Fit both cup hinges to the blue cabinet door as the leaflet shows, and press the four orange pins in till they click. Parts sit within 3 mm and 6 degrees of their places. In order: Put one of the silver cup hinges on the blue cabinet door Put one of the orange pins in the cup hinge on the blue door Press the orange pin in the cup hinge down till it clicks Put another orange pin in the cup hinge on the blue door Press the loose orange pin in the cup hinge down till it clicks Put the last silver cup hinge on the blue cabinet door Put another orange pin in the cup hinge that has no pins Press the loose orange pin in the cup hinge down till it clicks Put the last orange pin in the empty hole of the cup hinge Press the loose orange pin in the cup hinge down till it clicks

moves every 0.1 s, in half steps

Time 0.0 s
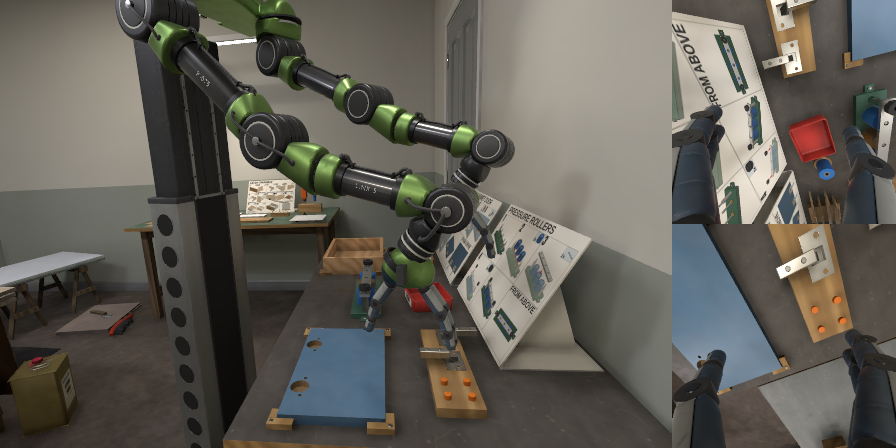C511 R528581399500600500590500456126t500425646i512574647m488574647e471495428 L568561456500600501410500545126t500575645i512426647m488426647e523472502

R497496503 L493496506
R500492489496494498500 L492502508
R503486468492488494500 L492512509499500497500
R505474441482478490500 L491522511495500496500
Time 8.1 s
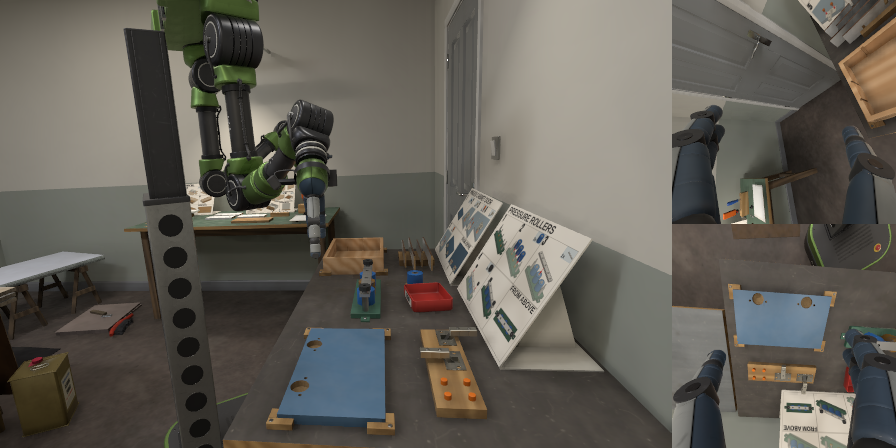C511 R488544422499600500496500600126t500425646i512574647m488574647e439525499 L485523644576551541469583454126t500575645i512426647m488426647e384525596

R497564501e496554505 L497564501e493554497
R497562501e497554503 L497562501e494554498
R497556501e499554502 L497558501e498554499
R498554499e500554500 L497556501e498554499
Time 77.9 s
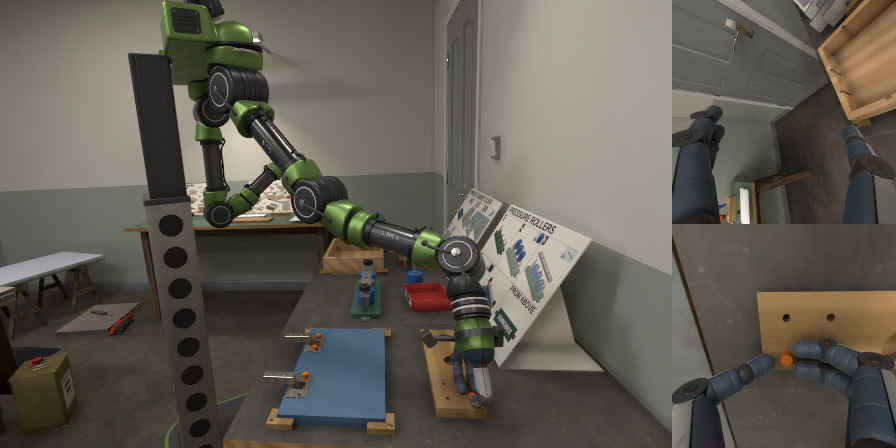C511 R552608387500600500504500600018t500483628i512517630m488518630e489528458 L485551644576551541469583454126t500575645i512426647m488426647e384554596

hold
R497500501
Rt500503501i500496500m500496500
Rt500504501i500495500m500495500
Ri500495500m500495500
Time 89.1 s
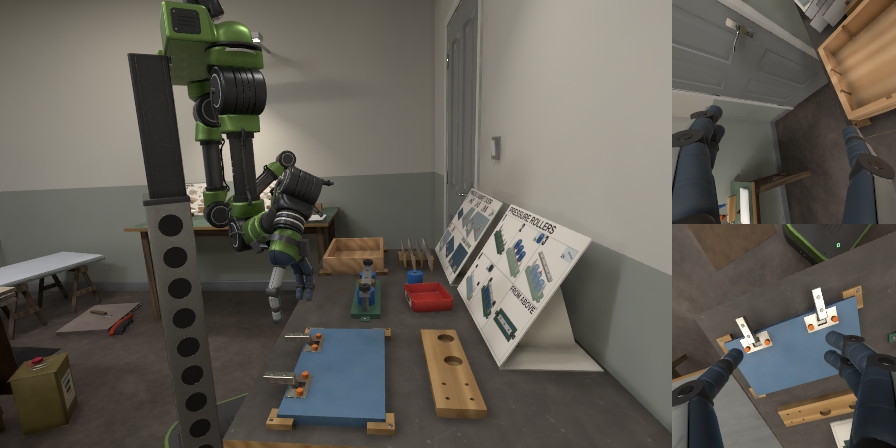C511 R474575422501600499538500592090t500445646i512553646m488552646e436554503 L485551644576551541469583454126t500575645i512426647m488426647e384554596

hold
hold
hold
hold
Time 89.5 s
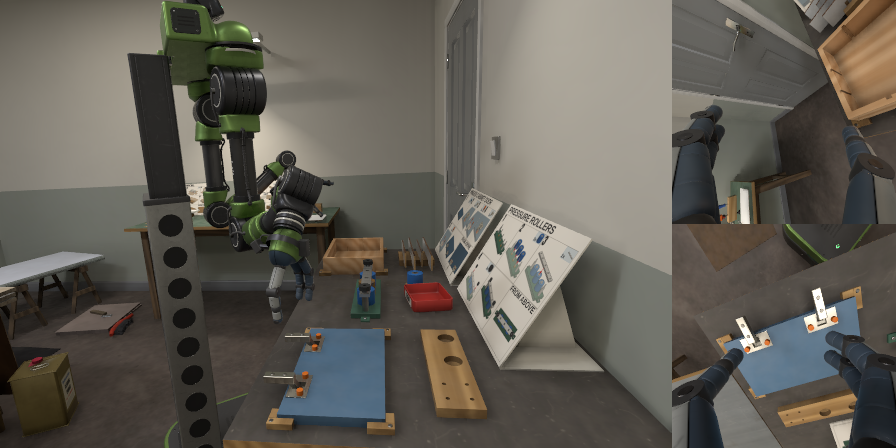C511 R474575422500600500538500593090t500445646i512553646m488552646e436554503 L485551644576551541469583454126t500575645i512426647m488426647e384554596

hold
hold
hold
hold
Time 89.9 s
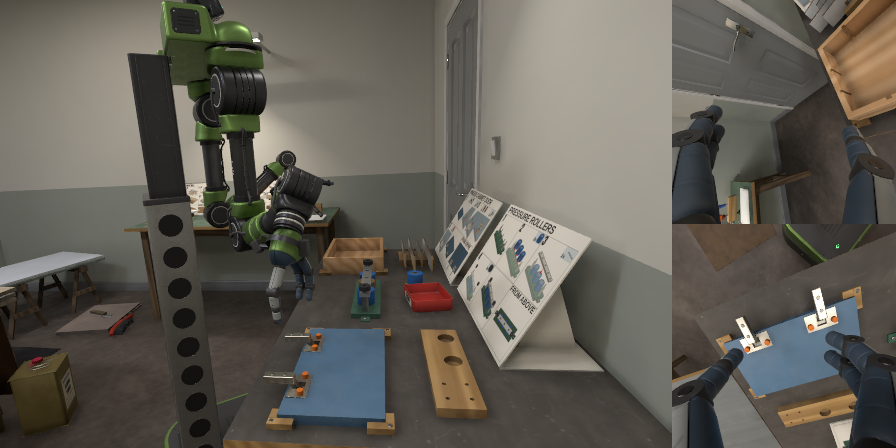C511 R474575422500600500538500593090t500445646i512553646m488552646e436554503 L485551644576551541469583454126t500575645i512426647m488426647e384554596

done
